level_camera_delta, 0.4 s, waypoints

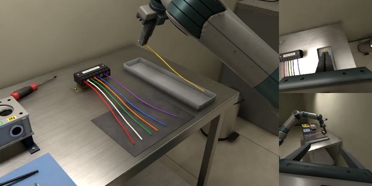R 600 234 1157, -91 32 -26, -24 12 96, 128. L 26 408 1002, -27 91 32, 78 1 63, 3. Base. Camera 542, 1 55 84, 100 -3 0

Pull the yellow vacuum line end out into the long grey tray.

R499500500500500500500 L506589506501501500497 B500500500
